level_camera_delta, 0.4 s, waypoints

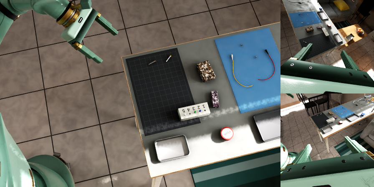R 17 927 -44, 20 54 82, 98 -12 -16, 110. L -113 920 516, 70 63 -34, -40 -4 -91, 94. Camera 1199, -1 93 37, 100 1 0

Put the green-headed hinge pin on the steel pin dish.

R500500500500500500500 L599552452502490500481
